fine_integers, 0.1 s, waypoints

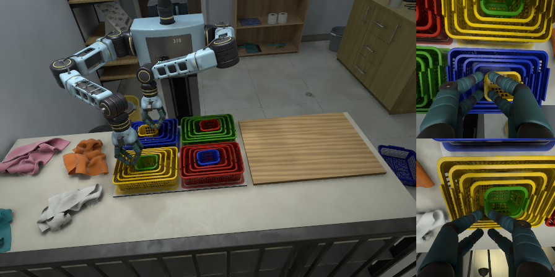R 562 -162 125, 20 3 -98, 1 100 4, 7, tips 19 -12 132, 19 11 131, -19 11 131, -19 -12 131. L 371 -89 126, 20 -3 -98, 2 -100 4, 6, tips 19 11 131, 19 -11 131, -19 -11 131, -19 11 131. Base. Camera 1191 114 806, -72 2 -70, 7 100 -5
56210,-16183,12538,134,29418,523,700,1878,-1191,13154,1857,1129,13111,-1857,1119,13125,-1857,-1156,13093,37065,-8896,12612,30889,379,3075,631,1858,1133,13080,1857,-1119,13081,-1857,-1133,13107,-1857,1141,13118,0,0,0

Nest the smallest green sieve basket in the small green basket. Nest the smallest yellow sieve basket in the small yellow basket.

56395,-16197,11053,131,29497,441,680,1877,-1211,13146,1857,1166,13124,-1857,1156,13138,-1857,-1227,13094,37034,-8826,11062,30999,311,2902,670,1858,1141,13067,1857,-1156,13094,-1857,-1170,13120,-1857,1117,13136,31,64,1
